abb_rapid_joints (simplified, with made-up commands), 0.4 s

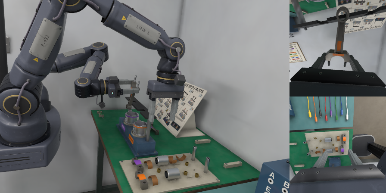R joints 3 23 -7 87 -18 68 -93, 482 -331 244, 0 0 -100, -100 0 0, 68. L joints 2 70 50 127 9 -108 100, 489 -28 278, 99 -9 6, 7 96 26, 74. Torso joints 551. Base. Camera 152 -910 484, 40 88 -25, 92 -38 10
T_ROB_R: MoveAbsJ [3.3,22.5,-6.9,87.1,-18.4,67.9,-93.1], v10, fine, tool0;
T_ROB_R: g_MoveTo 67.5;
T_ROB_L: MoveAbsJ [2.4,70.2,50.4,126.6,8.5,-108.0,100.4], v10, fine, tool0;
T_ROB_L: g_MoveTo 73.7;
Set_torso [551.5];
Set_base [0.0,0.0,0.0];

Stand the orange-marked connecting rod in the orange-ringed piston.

T_ROB_L: MoveAbsJ [-10.7,71.2,36.6,122.5,11.7,-115.0,122.9], v150, fine, tool0;
T_ROB_L: g_MoveTo 63.9;
